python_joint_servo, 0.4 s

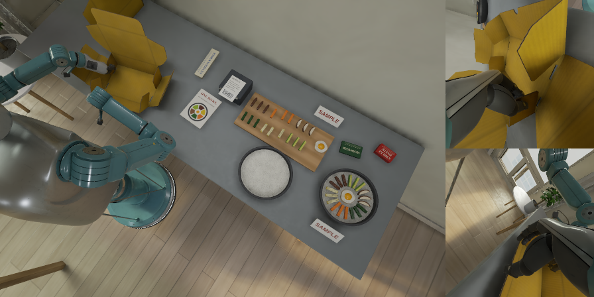R joints 36 17 -61 121 35 -78 -14, 338 44 81, 21 -2 -98, 9 100 0, 61, tips 15 9 125, 21 85 125, 4 85 125. L joints 43 36 -51 99 52 -55 -62, 535 136 57, 58 12 -80, 4 98 17, 0, tips 16 -40 124, 21 -53 126, 4 -51 123. Torso joints 322. Base. Camera 63 -655 1066, 24 12 -96, 31 -95 -5
right.servo_j([0.633, 0.295, -1.062, 2.111, 0.602, -1.361, -0.249])
right.gripper.move(0.061)
right.move_thumb(0.015, 0.009, 0.125)
right.move_index(0.021, 0.085, 0.125)
right.move_middle(0.004, 0.085, 0.125)
left.servo_j([0.751, 0.625, -0.882, 1.734, 0.904, -0.962, -1.076])
left.gripper.move(0.000)
left.move_thumb(0.016, -0.040, 0.124)
left.move_index(0.021, -0.053, 0.126)
left.move_middle(0.004, -0.051, 0.123)
torso.move(0.322)
base.move(0.000, 0.000, 0.000)

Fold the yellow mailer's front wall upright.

right.servo_j([0.622, 0.308, -1.077, 2.029, 0.583, -1.267, -0.306])
right.move_index(0.021, 0.084, 0.125)
left.servo_j([0.752, 0.621, -0.888, 1.712, 0.920, -0.955, -1.100])
left.move_thumb(0.018, -0.066, 0.112)
left.move_index(0.019, -0.030, 0.115)
left.move_middle(0.004, -0.048, 0.122)
